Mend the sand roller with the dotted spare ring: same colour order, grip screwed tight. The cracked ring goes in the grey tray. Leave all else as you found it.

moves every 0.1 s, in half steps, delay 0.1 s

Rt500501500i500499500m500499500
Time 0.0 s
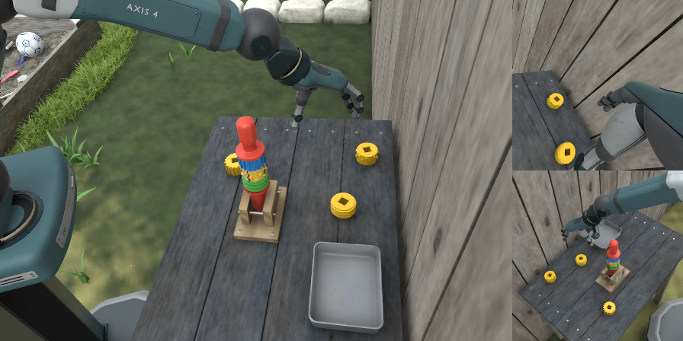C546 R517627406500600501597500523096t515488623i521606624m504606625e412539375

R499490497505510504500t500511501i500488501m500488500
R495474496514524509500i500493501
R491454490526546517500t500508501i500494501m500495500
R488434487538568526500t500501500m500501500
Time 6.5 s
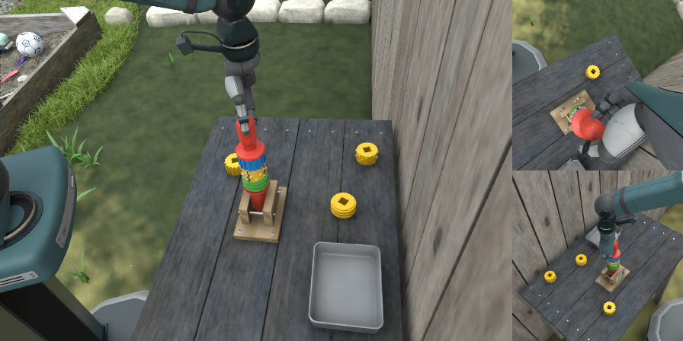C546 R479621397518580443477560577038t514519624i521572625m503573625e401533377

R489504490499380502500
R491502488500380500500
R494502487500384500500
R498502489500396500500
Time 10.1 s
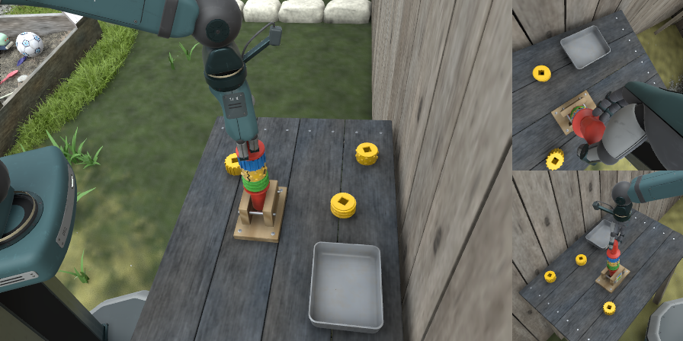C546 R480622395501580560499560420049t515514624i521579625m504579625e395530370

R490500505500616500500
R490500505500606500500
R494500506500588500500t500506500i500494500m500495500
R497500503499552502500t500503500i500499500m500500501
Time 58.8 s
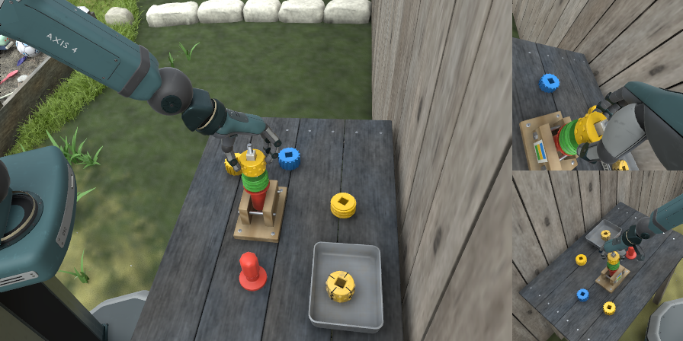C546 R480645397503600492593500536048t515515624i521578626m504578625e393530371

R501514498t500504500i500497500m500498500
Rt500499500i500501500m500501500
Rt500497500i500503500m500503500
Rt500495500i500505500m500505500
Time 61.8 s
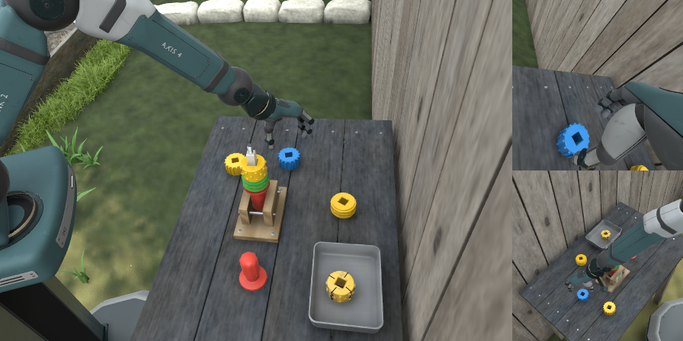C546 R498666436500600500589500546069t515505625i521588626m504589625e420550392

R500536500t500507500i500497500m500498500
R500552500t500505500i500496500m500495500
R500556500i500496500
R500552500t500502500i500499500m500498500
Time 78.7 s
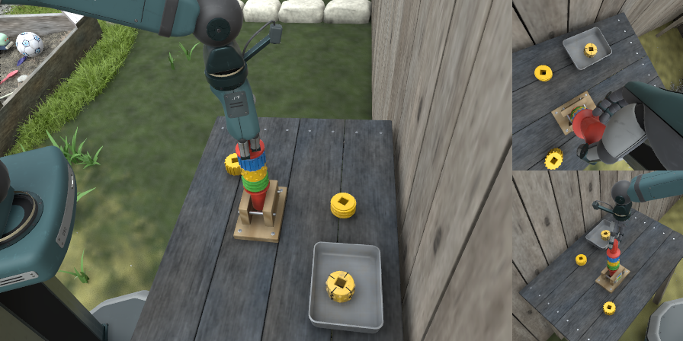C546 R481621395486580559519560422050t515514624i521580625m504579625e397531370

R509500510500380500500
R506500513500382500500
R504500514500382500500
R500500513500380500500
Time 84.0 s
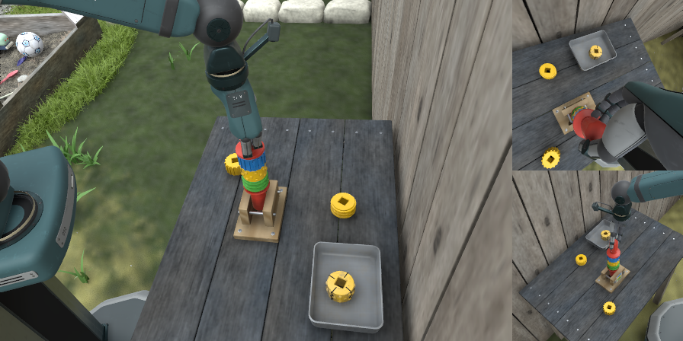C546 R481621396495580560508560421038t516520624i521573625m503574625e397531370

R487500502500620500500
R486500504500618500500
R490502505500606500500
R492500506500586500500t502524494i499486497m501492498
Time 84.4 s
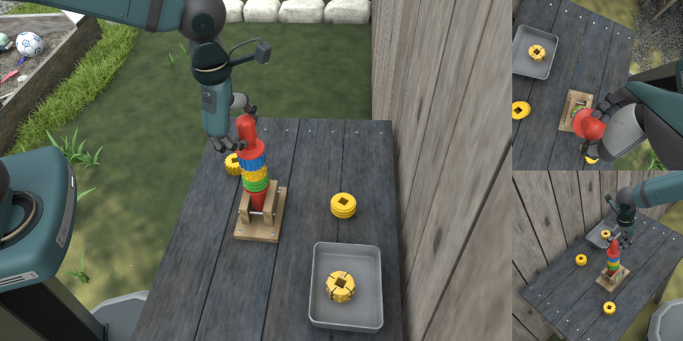C546 R480621395546580539439560448038t516520624i521573625m503574625e392529371

R494500504500550500500t501508498i500495499m500497499
R497500501501518498500t500499500i500501500m500501500
R498500499t500497500i500503500m500504500
R498500499t500497500i500504500
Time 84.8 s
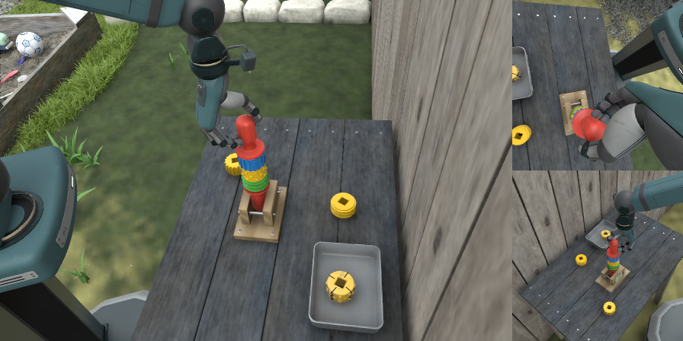C546 R479621395553580528429560463042t516517624i522574625m503575625e392529371

Ri500503500
R500500500501494498500t500498500i500502500
R503500497501466498500
R506500494500432500500
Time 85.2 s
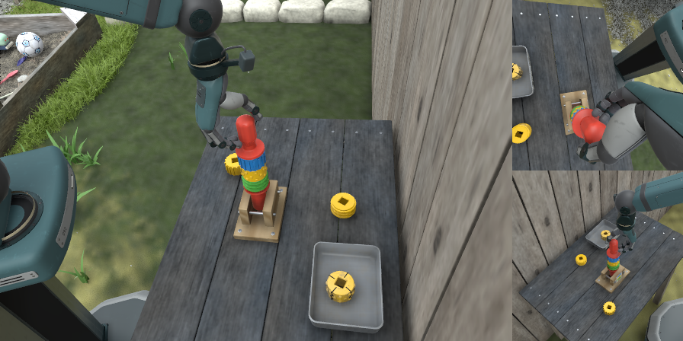C546 R479622395552580530431560460048t516515624i522577625m504578625e391529371

R509498493500404500500t500499500i500501500m500501500
R511500493500388500500
R512500496500382500500t499500500
R513500498500380500500
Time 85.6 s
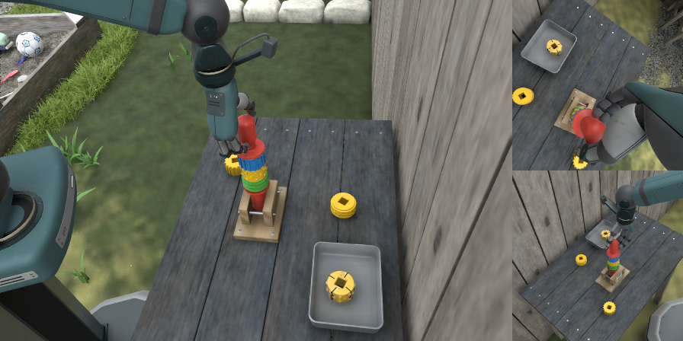C546 R480622395512580559484560422049t516514624i522578625m504579625e394530370

R514500503501380498500
R513500507501380498500i500501500
R510500508500380500500
R509500510500382500500
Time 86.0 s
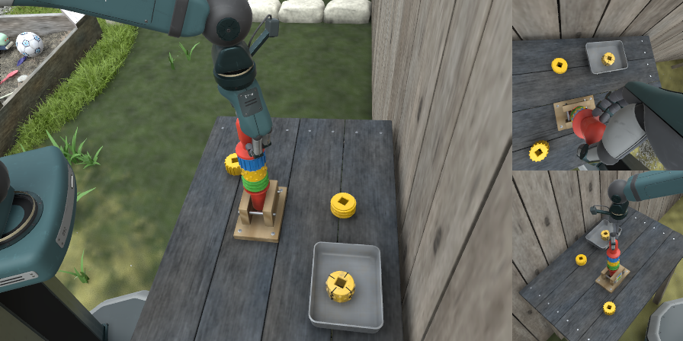C546 R481622396462580547550560438049t515514624i522579625m504579625e401533371

R506500513500380500500
R502500513500380500500
R500500513500382500500
R498500512500382500500
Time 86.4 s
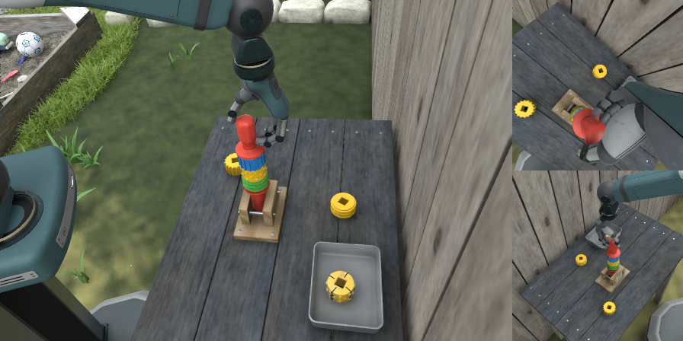C546 R481622396440580507579560491050t515514624i522579625m504579625e406535373

R493500513500380500500
R492500510500382500500
R490500509500382500500
R489500507500382500500
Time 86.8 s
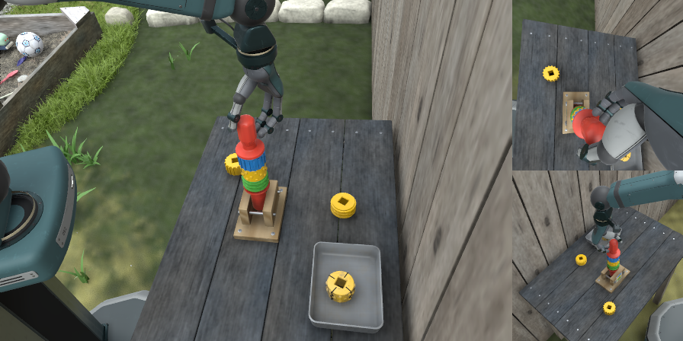C546 R480622397461580454551560561050t515514624i522579625m504579625e408536376

R486498504500380500500
R485498499500382500500
R488500498499382502500
R489500494499382502500
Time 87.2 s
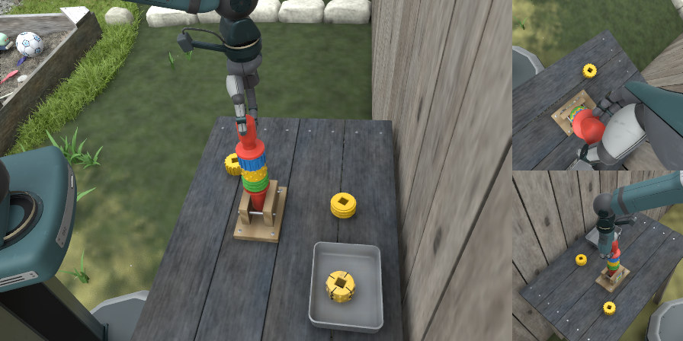C546 R479621397511580441485560579050t515514624i522579625m504579625e403534377

R490500492500380500500
R491500490500380500500
R493500489500380500500
R496500488500384500500
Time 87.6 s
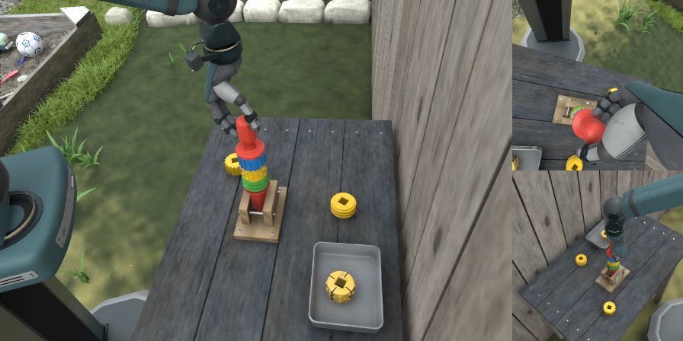C546 R479622396549580465435560546050t515514624i522579625m504579625e398532375

R498500489500396500500
R500498489500412500500t500506500i499494500m501495500
R502500494500448500500t500503500i499499500m501500500
R501500498500482500500t501513499i499493500m500497500
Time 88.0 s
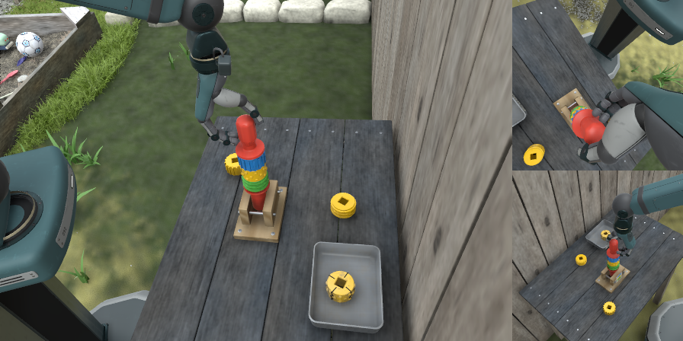C546 R479621396560580506421560492046t515516624i521576625m504577625e392529373

Rt502523495i500487498m500495499
Rt502532491i500481496m500490498
Rm500492498
Rt502532491i499480495m500489498
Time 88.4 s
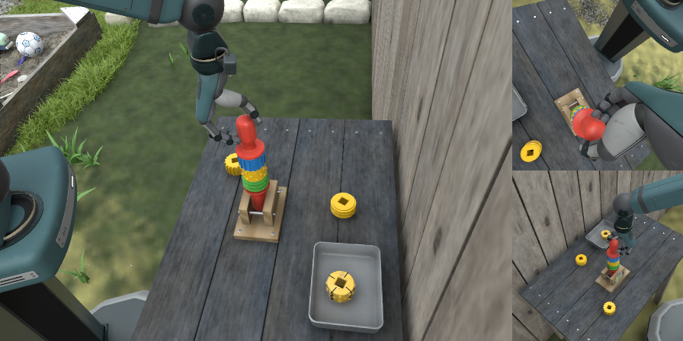C546 R479621396560580508421560490039t516520624i521573625m504574625e392529372

hold
Rt502532490
R497502501501506498500m501490497
R498502506501536498500
R499502508501570498500
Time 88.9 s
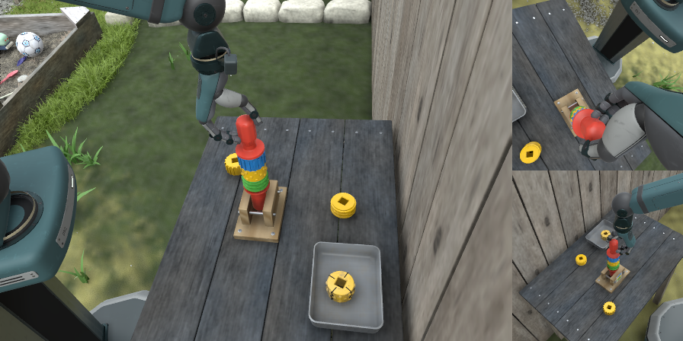C546 R479621396559580507420559491038t515519624i521572625m504574625e393529373

R500502513501596498500
R502502513501614498500
R504502512501620498500
R506502513499622497500
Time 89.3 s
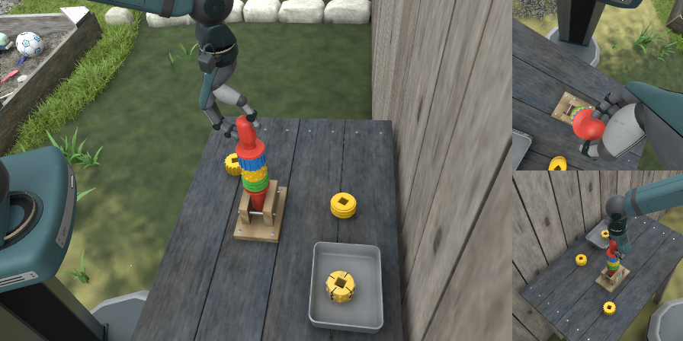C546 R479621396547580464435559547038t515520624i521572625m504574625e398532376

R509502510499622497500
R512502508499622497500
R513502505499622496500
R515502501501620498500
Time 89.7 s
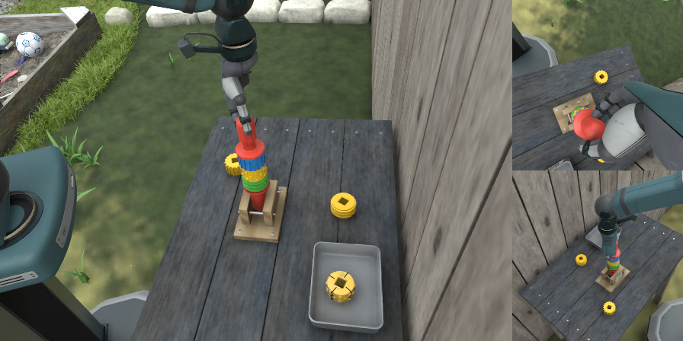C546 R479621397508580440487560579039t515520624i521572625m504574625e404534377

R513502498501620498500
R514502496500620500500
R512502491500620500500t504532490
R510502491499620502500
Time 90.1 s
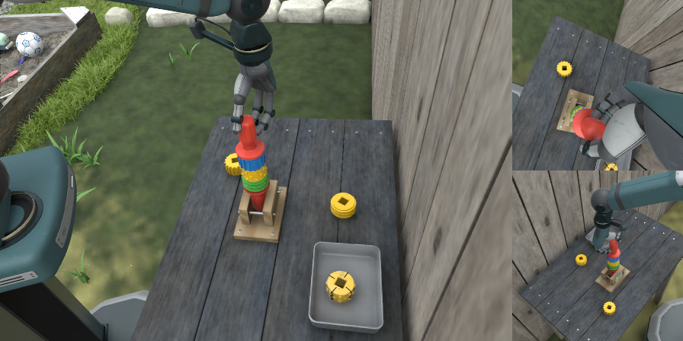C546 R480621397456580460560560554038t515520624i521572625m504574625e408536375

R508502488499620502500
R505502487499620502500
R503502486499620502500
R498502487499620502500
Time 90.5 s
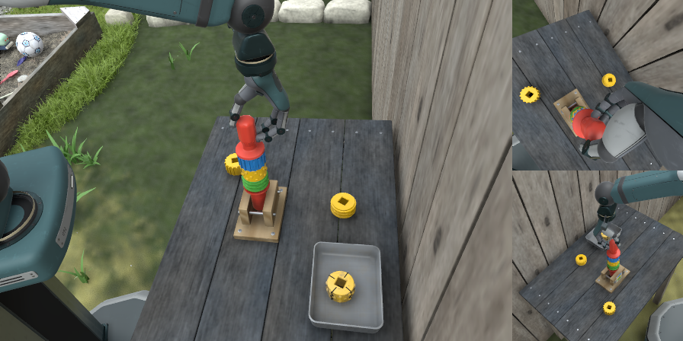C546 R481622396441580509580559488038t515520624i521572625m504574625e405535372

R496502486501620503500
R494502487501620503500
R491502490501618503500
R490502492501620503500
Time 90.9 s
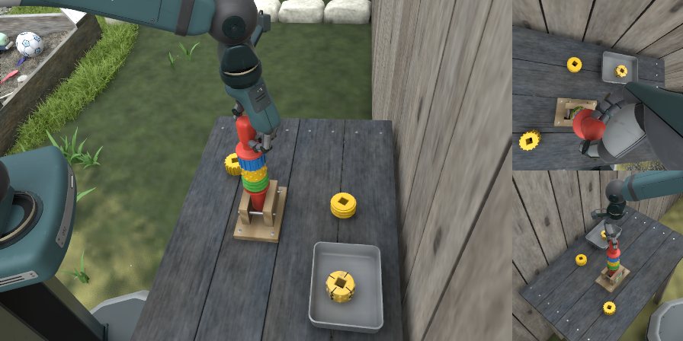C546 R481622396465580548549560436038t515520624i521572625m504574625e400532370

R487502495501620503500
R486502497501620503500
R487502502501618503500
R488502504501616503500
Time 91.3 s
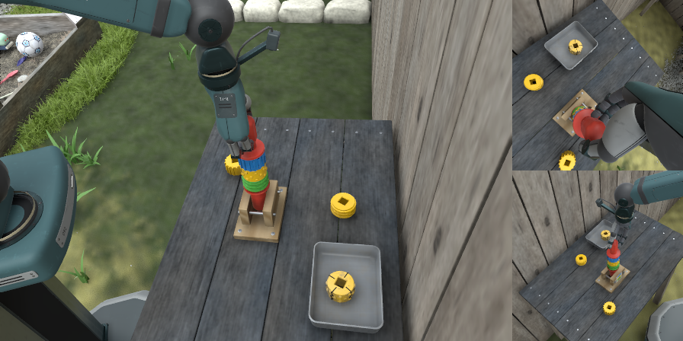C546 R480622395521580557473561425039t515519624i521572625m504574625e393529370

R489502507500604500500
R492502506500588500500t503525494i499486497m500492498
R494502504500552500500t501509499i500495499m500497499
Rt500499500i500501500m500501500
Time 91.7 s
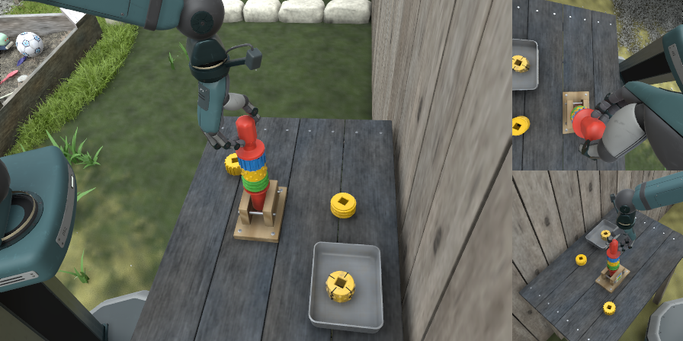C546 R480622395552580529430560461039t515519624i521573625m504574625e392529371

R498500499501502498500t500497500i500503500m500504500
Rt500497499i500504500m500505500
Rt500499500m500502500
R500500500501494498500t500498500i500503500m500501500
